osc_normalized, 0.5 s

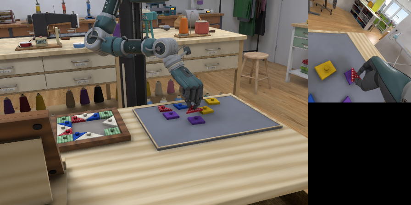R 498 -305 70, 1 2 -100, 100 -5 1, 0, tips 15 36 124, 16 58 125, 7 44 64, -10 43 57, -22 41 52. Base. Camera 1032 -1111 458, -62 70 -36, 76 66 -2

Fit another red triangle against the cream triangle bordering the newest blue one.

[-0.253, -0.738, 0.006, 0.008, 0.001, -0.580, 1.00, 0.000, 0.000, 0.000, 0.000, 0.000, 0.000, 0.000, 0.008, -0.008, 0.002, 0.005, -0.011, 0.000, 0.000, 0.000, 0.000, 0.000, 0.000]
